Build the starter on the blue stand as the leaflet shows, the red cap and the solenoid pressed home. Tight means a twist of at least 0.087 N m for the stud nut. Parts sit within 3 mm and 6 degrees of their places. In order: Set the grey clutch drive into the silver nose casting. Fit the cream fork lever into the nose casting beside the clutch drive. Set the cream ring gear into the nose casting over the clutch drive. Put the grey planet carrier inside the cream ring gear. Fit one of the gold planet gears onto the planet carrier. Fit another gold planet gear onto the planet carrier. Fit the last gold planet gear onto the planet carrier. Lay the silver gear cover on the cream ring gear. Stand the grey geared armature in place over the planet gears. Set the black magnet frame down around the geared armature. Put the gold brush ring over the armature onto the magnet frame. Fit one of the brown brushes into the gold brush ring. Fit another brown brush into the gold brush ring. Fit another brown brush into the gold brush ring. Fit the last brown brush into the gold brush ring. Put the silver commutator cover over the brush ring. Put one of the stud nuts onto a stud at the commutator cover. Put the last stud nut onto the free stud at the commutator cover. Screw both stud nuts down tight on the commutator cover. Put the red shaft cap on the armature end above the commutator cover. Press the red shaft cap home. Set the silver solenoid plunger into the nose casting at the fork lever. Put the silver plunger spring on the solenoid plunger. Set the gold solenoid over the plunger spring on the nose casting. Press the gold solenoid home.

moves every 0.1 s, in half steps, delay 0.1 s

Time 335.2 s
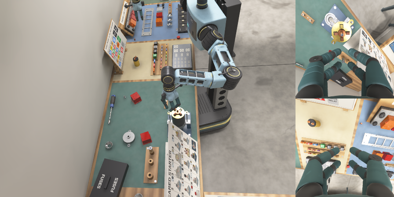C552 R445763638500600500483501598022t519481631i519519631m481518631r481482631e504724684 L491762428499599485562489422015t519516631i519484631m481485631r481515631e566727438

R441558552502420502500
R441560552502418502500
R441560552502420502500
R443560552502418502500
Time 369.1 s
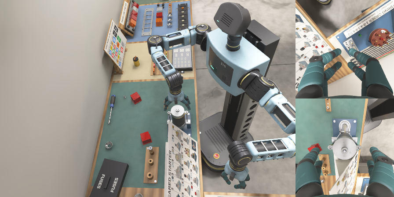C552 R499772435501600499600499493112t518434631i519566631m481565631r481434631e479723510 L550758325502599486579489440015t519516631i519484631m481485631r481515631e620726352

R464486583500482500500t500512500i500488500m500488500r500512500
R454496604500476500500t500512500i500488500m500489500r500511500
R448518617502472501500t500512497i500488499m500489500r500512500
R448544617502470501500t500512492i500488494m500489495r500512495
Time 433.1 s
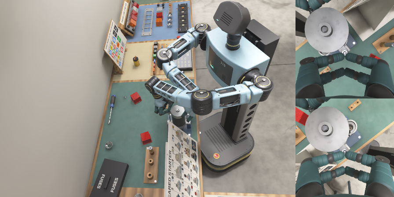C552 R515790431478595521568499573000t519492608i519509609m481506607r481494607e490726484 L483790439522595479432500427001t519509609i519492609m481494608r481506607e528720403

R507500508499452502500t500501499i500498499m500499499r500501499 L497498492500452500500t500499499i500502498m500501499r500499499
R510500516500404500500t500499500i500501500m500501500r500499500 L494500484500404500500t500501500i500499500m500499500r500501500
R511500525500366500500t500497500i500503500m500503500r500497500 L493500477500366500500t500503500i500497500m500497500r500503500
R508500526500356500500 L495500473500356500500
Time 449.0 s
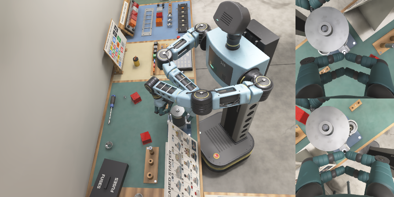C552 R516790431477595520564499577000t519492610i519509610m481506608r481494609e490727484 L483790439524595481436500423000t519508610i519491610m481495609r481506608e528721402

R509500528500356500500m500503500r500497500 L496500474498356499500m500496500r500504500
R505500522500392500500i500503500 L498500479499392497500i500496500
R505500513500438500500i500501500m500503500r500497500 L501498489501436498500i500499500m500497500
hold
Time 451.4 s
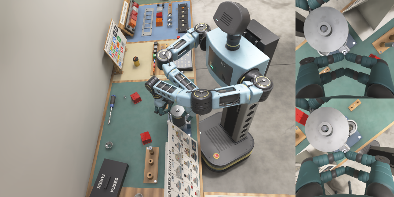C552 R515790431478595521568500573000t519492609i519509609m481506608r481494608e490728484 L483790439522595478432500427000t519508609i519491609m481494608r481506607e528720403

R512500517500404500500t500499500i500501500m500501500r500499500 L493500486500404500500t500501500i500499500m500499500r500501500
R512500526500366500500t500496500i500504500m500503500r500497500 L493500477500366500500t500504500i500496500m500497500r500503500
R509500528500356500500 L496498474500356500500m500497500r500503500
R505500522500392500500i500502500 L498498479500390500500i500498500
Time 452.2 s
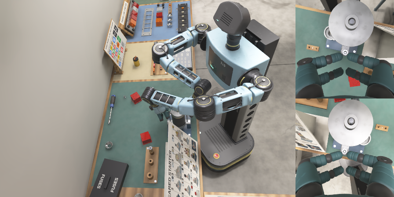C552 R517791435470595496488500599007t519488609i519512609m481510608r481490608e485724493 L482790435530595503512500401007t519512609i519488609m481490608r481510608e530722396

Rr500499501
R501498507500476500500t500505500i500495500m500495501r500505501 L505500494500474500500t500495500i500505500m500505501r500496501
R498498514499430502500m500495500r500505500 L507500485501426498500
R499498513499436502500t500505500i500495500m500495500r500505500 L508498486501434498500t500495500i500505500m500505500r500495500
R502498501501500503500t500501499i500499499m500499499r500501499 L503498499501500498500t500500499i500501500m500501500r500499500
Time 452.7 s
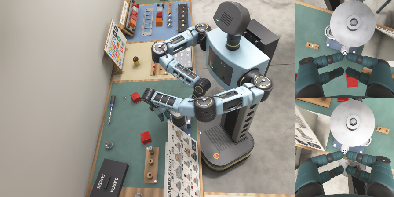C552 R517791435470595493476500597001t519491610i519509609m481508609r481492609e484723495 L482791435530595507524500403001t519509609i519491609m481492609r481509609e531722393

R504500486500578500500t500502497i500497497m500497497r500503497 L501500516500578500500t500498498i500504497m500502497r500498497
R504500478500632500500t500503496i500495495m500496496r500504496 L501500527500630500500i500505496m500503497r500497497
R499500473500652500500t500504497i500494495m500495496r500505496 L506500529500652500500t500497498m500504497r500496497
R495500473500658500500t500505497m500495496r500505496e536526442 L511500529500660500500i500506496m500504497
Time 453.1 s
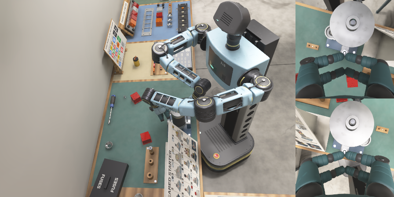C552 R516791434469595498494500600001t519491609i519508609m481506608r481494608e485724492 L482790435531595502507500400001t519508609i519491609m481494608r481507608e530722396

R495500478499632502500i500493495m500494496r500506496e527508460 L513500524500636500500t500496498i500507495m500505497r500496497e493492534
R495500487499586502500t500505497 L510500516500590500500r500495497e498488519
Rt500506497i500492495m500494496r500506496
Lt500495497i500508494m500506496r500494496
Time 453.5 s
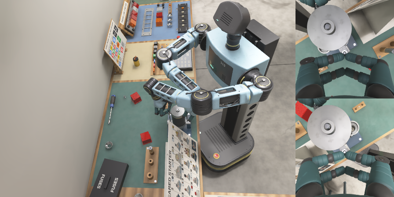C552 R515791431476595521566500575000t519492609i519508609m481506608r481494608e490727484 L483790439524595480435500424000t519508609i519491609m481495608r481506608e528720403

hold
R504500500
R505500503498492499500t500504497i500494496m500495497r500505497 L503500499500492500500t500496498i500507495m500505497r500495497
R509500509498450499500t500501499i500498499m500498499r500502499 L497500492500452500500t500499499i500502498m500502499r500498499
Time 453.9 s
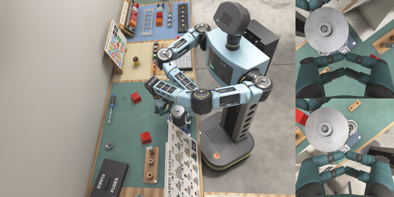C552 R515790431477595522569500573000t519492609i519508609m481506608r481494608e490726484 L483790439523595479432500426000t519508609i519491609m481495608r481506608e528720403

R512500517500404500500t500499500i500501500m500501500r500499500 L494500484500406500500t500501500i500499500m500499500r500501500
R513500524500364500500t500497500i500504500m500503500r500497500 L493500477500366500500t500504500i500496500m500497500r500503500
R510500527502356501500t500497500 L496500474500356500500m500497499
R506500520502390501500i500503500m500502499r500498499 L498498479500390500500t500502500i500498500m500496499r500503499
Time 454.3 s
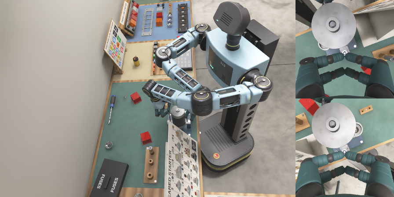C552 R516790432471595511536500593002t519491609i519509609m481507608r481493608e488724487 L482790437529595489465500406002t519509609i519491609m481493609r481508608e528722401

R505498513500436500500i500501500m500503500r500497500 Lm500497500r500502500
R504498506500474500500 Lr500502501
R503498503m500502501r500498501 Lm500498501
L502500501500498500500m500499501
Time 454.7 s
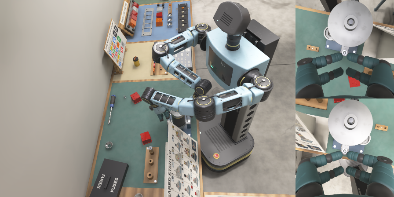C552 R517791434469595496488500599007t519488609i519512609m481510608r481490608e485722492 L482790435531595504512500401007t519511609i519488609m481490608r481510608e530722395

Rm500501501
Lr500501500
R500500504500474500500t500505500i500495500m500496501r500505501 L504498495498474499500t500495500i500505500m500505500r500495500
R496500514500428500500 L508498488498428499500
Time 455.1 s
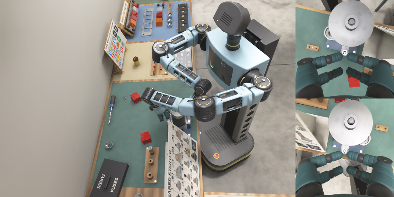C552 R517790435469595496488500599007t519489609i519512609m481511609r481489609e485721492 L482791435531595504513500401007t519511609i519488609m481489609r481511609e530722395

R497500512500436500500t500505500i500495500m500495500r500505500 L505498489498436499500t500495500i500505500m500505500
R500500500500502500500t500501499i500499499m500499499r500501499 L502498501500500500500t500499500i500501500m500501500r500499500
R504502486500580500500t500502497i500496496m500498497r500502497 L499500517500580500500t500498498i500504497m500502498r500498498
R502502477501630498500t500503496i500495495m500496496r500504496 L501500527502632501500t500497496i500506495m500504496r500496496
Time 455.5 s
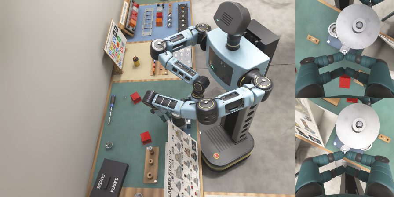C552 R516790435471595490468500595001t519492610i519509610m481508609r481493609e483720497 L482790434529595510533500405000t519508610i519491610m481493609r481507609e531722391

R499500473500652500500t500504497i500494496m500495496 L505500531500652500500
R493500472500658500500i500493496m500495497r500505497 L511500529500658500500t500495496i500508494m500506496r500494496
R492500479499634502500t500505498i500493496m500495497r500505497 L513500524500636500500t500494497
R495500487499588502500t500505497i500492495m500495496r500506496 L510500516500590500500i500508494m500506496r500494496
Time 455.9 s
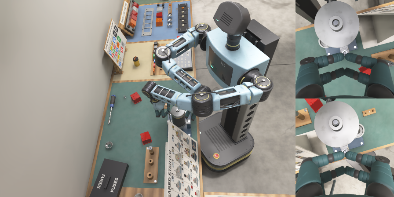C552 R516791432473595515546499589000t519492609i519509609m481506607r481494608e488725487 L482790438528595486456500410000t519508609i519492609m481494608r481506608e528722401

Rm500494496 Lt500494496i500509494m500506496r500494496
R501500498500514500500i500492494
hold
hold
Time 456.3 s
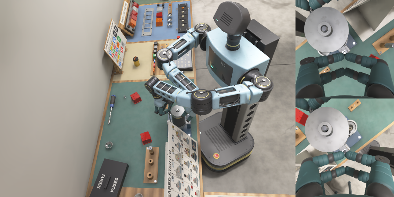C552 R515791431478595522569500573000t519492609i519509609m481506607r481495608e490727484 L483790439523595479432500426000t519508609i519491609m481494608r481506608e528721403

R507500508500450500500t500504497i500494496m500496497r500504497 L496500494500452500500t500495497i500507495m500505497r500495497
R512500517498402499500t500501499i500498499m500499499r500501499 L493500486500404500500t500498499i500502498m500502499r500498499
R512500526500362500500t500499500i500501500m500501500r500499500 L493500477500362500500t500501500i500499500m500499500r500501500
R509500528500354500500t500496500i500504500m500503500r500497500 L496500474500354500500t500504500i500496500m500497500r500503500
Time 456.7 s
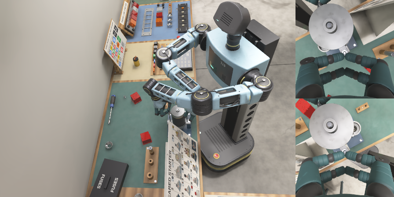C552 R516791432473595514545500589000t519492609i519509609m481506608r481494608e489726485 L482790438528595486455500411000t519508609i519491609m481494608r481506608e528721402

R505500522502390501500m500503500 L498500479498390499500m500497499r500503499
R505500513500436500500i500502500 L501498487498436499500i500497500
Rm500502500r500497500 L502498496i500499500m500498500r500503500
Rm500502501r500497501 Lm500498501r500502501
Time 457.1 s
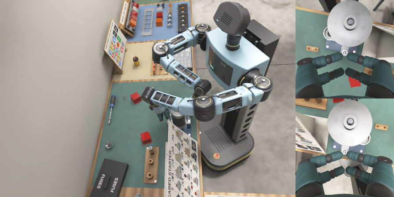C552 R517791434469595497489500599007t519488609i519512609m481509608r481492608e485722492 L482791435531595503511500401008t519512609i519488609m481491607r481509607e530723396

Lr500502501
Lm500498501
R500498504500474500500t500505500i500495500m500496501r500504501 L503500495502474501500t500495500i500505500m500504501r500496501
R496498514500428500500 L506498487502428501500
R497498512500436500500t500505500i500495500m500495500r500505500 L506498487502436501500t500495500i500505500
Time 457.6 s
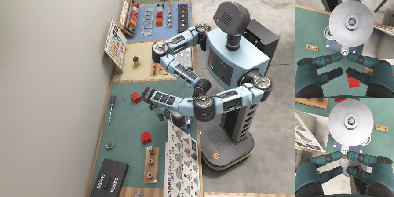C552 R517791435470595495482500598003t519490609i519510609m481509609r481491609e484722495 L482791435531595506518500402004t519510609i519490609m481491609r481509609e531723393

R502498501500500500500t500501500i500499500 L502498501502502501500t500499500
R504500486500580500500t500502498i500497497m500498498r500502498 L500500515500580500500t500498498i500504497m500502498r500498498
R504500478500632500500t500503497i500495496m500497497r500503497 L499500526499632502500t500496496i500507494m500505496r500495496
R499500473500652500500t500504496i500494495m500496496r500504496 L506500529499652502500t500495495i500509493m500507494r500493494
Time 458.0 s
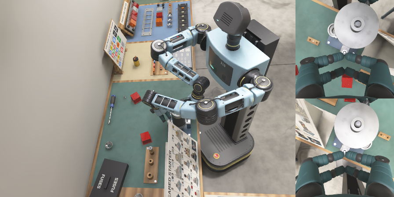C552 R516791435471595492475500597001t519491610i519509610m481507609r481493609e484722495 L482790435530595508525501403001t519508610i519491610m481493609r481507609e531723392

R495500473499658502500t500505496i500493495m500495496r500505496 L511500529499658502500m500506495
R493500477499632502500t500506496i500492494 L513500524500634500500
R496500485501586503500i500491494m500494496r500506496 L511498514500588500500i500508493r500495496
L507498508500544500500
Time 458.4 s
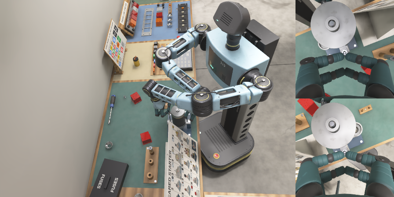C552 R516791432474595517554500584001t519491609i519509609m481506608r481494608e489727485 L482791438526595484447500415001t519509609i519491610m481494608r481506608e528722402

R502498496500514500500
hold
hold
R508500506498450499500t500505497i500492495m500495497r500505497 L497498492500452500500t500496497i500506495m500504497r500496497
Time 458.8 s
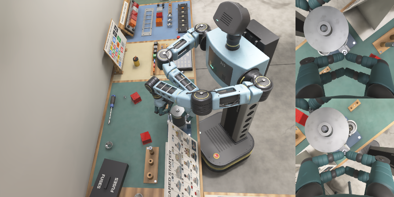C552 R515791431478595522569499572001t519492609i519509610m481506608r481494608e490728484 L483791439522595479432500427001t519508609i519491609m481494608r481506608e528721402

R513500515498400499500t500502499i500497498m500498499r500502499 L492498483500404500500t500499499i500502499m500501499r500499499
R513500524499360502500t500499500i500501500m500501500r500499500 L494498475501362498500t500501500i500499500m500499500r500501500
R510500527499352502500t500496500i500503500m500503500r500497500 L495500472499354497500t500504500i500496500m500497500r500503500e515506454
R505500522502390501500 L499500478499390497500t500503500
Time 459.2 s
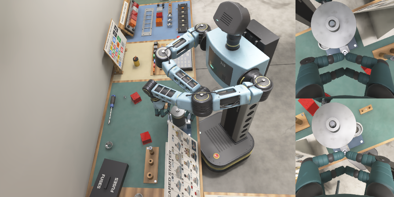C552 R516791432472595511536500593002t519492609i519509610m481506608r481494608e488726487 L482790438528595489464500407001t519509609i519492609m481494608r481507608e528722400

R505500513502436501500t500498500i500503500 Li500498500m500497500r500503500
Ri500501500m500502500r500498500 L502498496500474500500m500497501
R503498503500492500500m500502501r500498501 L502498501r500502501
Rm500502501r500498501
